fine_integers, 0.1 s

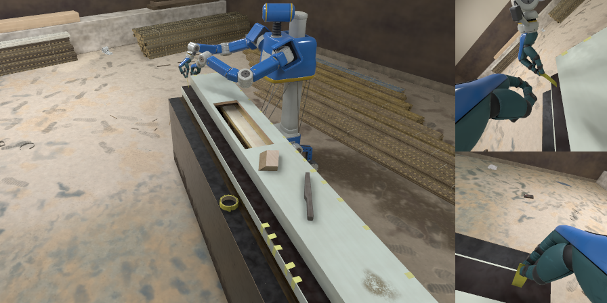R 665 -276 793, -8 41 -91, 96 -21 -17, 0, tips 16 39 124, 18 51 126, 6 45 63. L 633 -92 843, 6 -11 -99, -44 89 -13, 0, tips 33 -78 94, 29 -110 121, 5 -40 64. Base. Camera 1196 2308 1786, -27 -80 -54, -95 32 0
66476,-27572,79335,-21638,-16861,-2809,0,1611,3941,12430,1759,5109,12562,613,4482,6307,63253,-9188,84255,-7085,30166,-1877,0,3303,-7826,9439,2913,-11013,12114,520,-4003,6415,0,0,0

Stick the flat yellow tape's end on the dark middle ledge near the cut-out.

66487,-26551,79744,-21714,-16937,-2733,0,1833,5002,12137,1849,4003,12071,614,4484,6298,63289,-8093,84346,-7117,30177,-2088,0,3302,-7819,9436,2917,-10992,12121,585,-3957,6451,-3,359,-2
